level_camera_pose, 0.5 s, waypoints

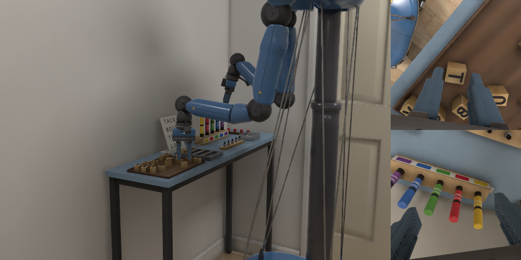R 155 307 2427, -24 95 21, -11 19 -98, 94. L -49 481 1945, 0 100 0, -100 0 0, 33. Base. Camera 531, 0 18 98, 100 0 0
R539577857476595521489519402094 L488620736500600500400500500033 B500500500

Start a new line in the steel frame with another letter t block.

L488625737500600500400500501033
